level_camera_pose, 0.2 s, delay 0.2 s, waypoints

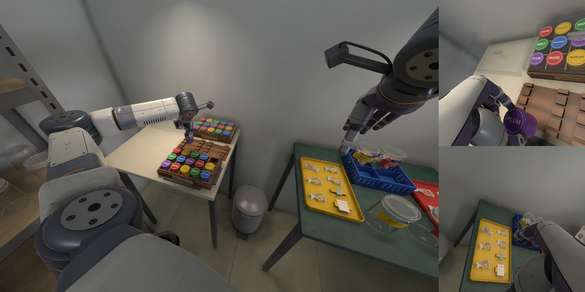R 301 208 275, 0 100 0, 64 0 77, 96, tips 15 -12 123, 21 106 124, 4 106 125, -13 107 122, -28 104 102. L -152 422 591, 0 100 0, 46 0 -89, 23, tips 15 -20 124, 15 -71 126, 7 -45 63, -10 -42 56, -22 -42 51. Base. Camera 543, 0 65 76, 100 0 0
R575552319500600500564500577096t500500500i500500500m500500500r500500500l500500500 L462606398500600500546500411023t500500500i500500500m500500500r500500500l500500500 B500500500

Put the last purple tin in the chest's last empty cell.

L482606380500600500549500413008t501487498i502512497r500501501
